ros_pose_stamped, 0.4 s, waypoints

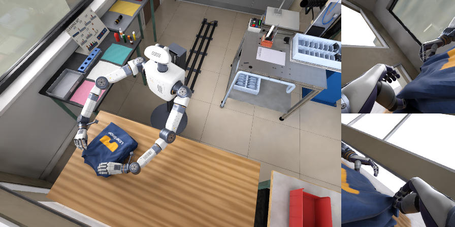R 815 -97 112, 52 61 -59, 38 45 81, 0, tips 15 39 125, 22 52 126, 4 50 125, -13 47 122, -27 49 110. L 815 114 102, 52 -62 -59, -38 45 -81, 58, tips 15 -10 124, 21 -83 125, 4 -83 125, -13 -83 121, -28 -86 109. Base. Camera 703 627 1333, -36 -31 -88, -64 77 -1
right_pose: {position: {x: 0.8146, y: -0.0972, z: 0.1118}, orientation: {x: 0.308, y: 0.837, z: 0.424, w: 0.155}}
right_gripper: {position: 0.0000}
right_thumb: {thumb_x: 0.0154, thumb_y: 0.0386, thumb_z: 0.1253}
right_index: {index_x: 0.0219, index_y: 0.0521, index_z: 0.1262}
right_middle: {middle_x: 0.0043, middle_y: 0.0496, middle_z: 0.1251}
right_ring: {ring_x: -0.0127, ring_y: 0.0468, ring_z: 0.1217}
right_little: {little_x: -0.0271, little_y: 0.0489, little_z: 0.1096}
left_pose: {position: {x: 0.8150, y: 0.1142, z: 0.1023}, orientation: {x: -0.303, y: 0.838, z: -0.427, w: 0.154}}
left_gripper: {position: 0.0577}
left_thumb: {thumb_x: 0.0150, thumb_y: -0.0104, thumb_z: 0.1244}
left_index: {index_x: 0.0212, index_y: -0.0831, index_z: 0.1249}
left_middle: {middle_x: 0.0036, middle_y: -0.0830, middle_z: 0.1252}
left_ring: {ring_x: -0.0127, ring_y: -0.0833, ring_z: 0.1212}
left_little: {little_x: -0.0275, little_y: -0.0861, little_z: 0.1095}
base: {forward: 0.0000, left: 0.0000, turn_left: 0.000}

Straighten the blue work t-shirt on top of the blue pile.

right_pose: {position: {x: 0.8147, y: -0.0973, z: 0.1119}, orientation: {x: 0.308, y: 0.837, z: 0.424, w: 0.155}}
right_gripper: {position: 0.0006}
right_thumb: {thumb_x: 0.0165, thumb_y: 0.0542, thumb_z: 0.1202}
right_index: {index_x: 0.0205, index_y: 0.0425, index_z: 0.1232}
right_middle: {middle_x: 0.0045, middle_y: 0.0469, middle_z: 0.1239}
left_pose: {position: {x: 0.8187, y: 0.0947, z: 0.1059}, orientation: {x: -0.303, y: 0.838, z: -0.426, w: 0.155}}
left_gripper: {position: 0.0580}
left_thumb: {thumb_x: 0.0151, thumb_y: -0.0108, thumb_z: 0.1244}
left_index: {index_x: 0.0212, index_y: -0.0826, index_z: 0.1249}
left_middle: {middle_x: 0.0037, middle_y: -0.0824, middle_z: 0.1252}
left_ring: {ring_x: -0.0127, ring_y: -0.0829, ring_z: 0.1213}
left_little: {little_x: -0.0273, little_y: -0.0856, little_z: 0.1095}
base: {forward: 0.0000, left: 0.0000, turn_left: 0.001}
